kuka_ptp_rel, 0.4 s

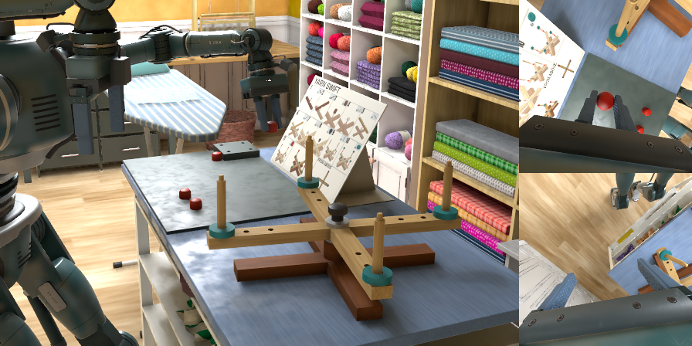R joints -7 126 28 110 -50 93 -148, 353 -325 360, 0 0 -100, 0 100 0, 110. L joints 94 70 -87 94 -80 79 -23, 502 355 200, 22 -25 -94, -74 -67 1, 29. Torso joints 397. Base. Camera 744 -1241 634, -16 93 -33, 99 17 0

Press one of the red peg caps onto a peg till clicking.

L: PTP_REL {A1 2.58, A2 -14.98, A3 1.88, A4 -9.98, A5 -1.17, A6 2.37, A7 7.22}
L: GRIP(0.1)
